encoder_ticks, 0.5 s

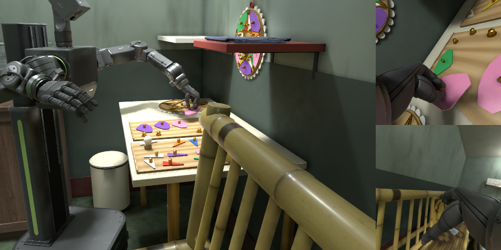R joints 114 125 -96 122 53 -37 61, 390 -576 259, 72 1 -69, 53 -65 54, 81, tips 13 -10 103, 18 89 104, 3 90 105, -11 90 102, -24 88 86. L joints 108 64 -122 110 61 -48 56, 538 290 64, -2 0 -100, -100 5 2, 5, tips 11 -27 105, 20 -43 106, 6 -46 105, -8 -34 53, -18 -33 47. Torso joints 575. Base. Camera 694 -1237 437, -11 95 -29, 99 12 1
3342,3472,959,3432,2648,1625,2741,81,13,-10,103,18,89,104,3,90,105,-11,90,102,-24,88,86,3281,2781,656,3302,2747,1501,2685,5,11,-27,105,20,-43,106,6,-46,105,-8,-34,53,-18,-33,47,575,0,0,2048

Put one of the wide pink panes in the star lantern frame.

3343,3471,958,3432,2645,1623,2743,81,13,-10,103,18,89,104,3,90,105,-11,90,102,-24,88,86,3204,2934,756,3051,3453,1441,1408,0,15,-35,103,19,-40,105,5,-45,105,-8,-34,52,-17,-33,48,575,0,0,2048
